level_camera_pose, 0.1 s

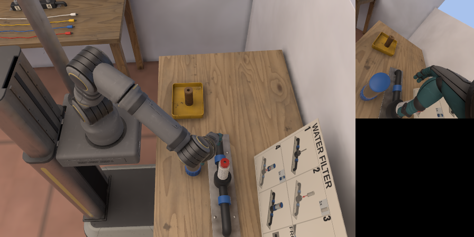R 44 854 442, 0 100 -1, 55 0 84, 72, tips 12 -3 105, 18 82 105, 3 81 105. Base. Camera 1053, -5 83 55, 100 6 0
R511714360500600499555500584072t500500500i500500500m500500500 B500500500

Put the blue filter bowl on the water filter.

R499719367500600500564500577072m500501500
